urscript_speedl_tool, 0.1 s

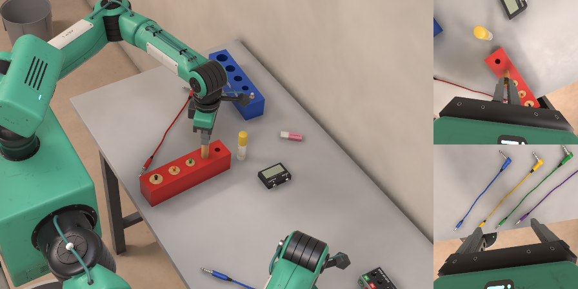R 197 1240 672, 0 100 0, 50 0 -87, 110. L 16 1271 1179, -1 100 -1, -18 -1 -98, 9. Base. Camera 2205, 3 74 67, 100 -4 0

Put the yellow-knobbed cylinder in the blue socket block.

speedl(in_tool([0.000, 0.000, 0.000, 0.00, 0.00, 0.00]), a=5) # right
rq_move(0) # right
speedl(in_tool([0.029, -0.120, -0.127, 0.00, 0.00, 0.00]), a=5) # left
rq_move(255) # left
set_base([0.000, 0.000, 0.00])
